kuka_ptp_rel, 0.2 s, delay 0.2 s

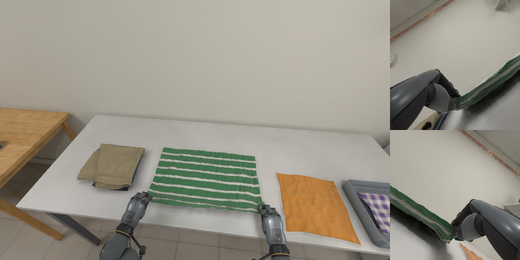R joints 29 49 -108 71 -71 -84 161, 454 -233 857, 81 7 -59, 59 4 81, 0, tips 11 44 123, 24 48 124, 6 55 127, -13 47 121. L joints -25 6 -9 78 -8 37 10, 447 257 857, 79 -11 -60, -59 10 -80, 0, tips 14 -41 124, 24 -52 125, 6 -51 125, -13 -48 121. Torso joints 836. Base. Head 7 43. Camera 132 10 1596, 73 9 -68, 12 -99 0

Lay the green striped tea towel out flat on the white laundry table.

R: PTP_REL {A1 -0.39, A2 -0.42, A3 0.00, A4 -0.78, A5 -0.25, A6 -0.54, A7 0.23}
L: PTP_REL {A1 0.09, A2 -0.10, A3 -0.02, A4 -0.87, A5 0.26, A6 1.20, A7 -0.25}
